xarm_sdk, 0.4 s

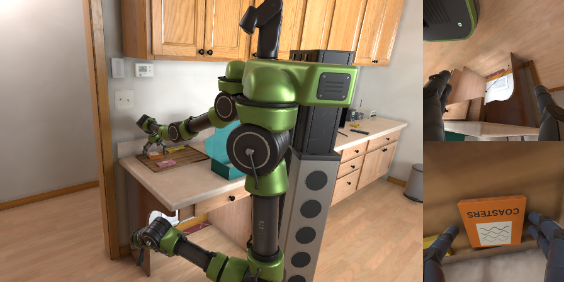R 484 -793 785, 9 -17 -98, 89 45 0, 110, tips 0 -64 145, 12 62 146, -12 63 147. L 380 -58 686, -10 -57 -82, 98 -18 0, 126, tips 0 75 145, 12 -74 147, -12 -74 147. Base. Camera 223 775 1413, -6 -95 -32, -100 4 5
right.set_servo_cartesian([484.3, -792.7, 784.9, 179.9, 10.8, 116.8])
right.set_gripper_position(738)
right.move_thumb(0.0, -64.1, 145.2)
right.move_index(11.5, 62.4, 146.5)
right.move_middle(-11.5, 62.7, 146.5)
left.set_servo_cartesian([380.4, -58.0, 686.2, -179.9, 35.1, 79.9])
left.set_gripper_position(850)
left.move_thumb(0.0, 75.2, 145.4)
left.move_index(11.5, -73.9, 146.6)
left.move_middle(-11.5, -74.0, 146.6)
base.move(0.0, 0.0, 0.0)

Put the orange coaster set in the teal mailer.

right.set_servo_cartesian([484.8, -792.9, 780.0, 179.8, 11.0, 116.8])
right.set_gripper_position(727)
right.move_thumb(0.0, -61.1, 145.2)
right.move_index(11.5, 59.8, 146.3)
right.move_middle(-11.5, 60.3, 146.5)
left.set_servo_cartesian([380.5, -58.0, 686.0, -180.0, 35.0, 79.9])
left.move_middle(-11.5, -74.1, 146.5)
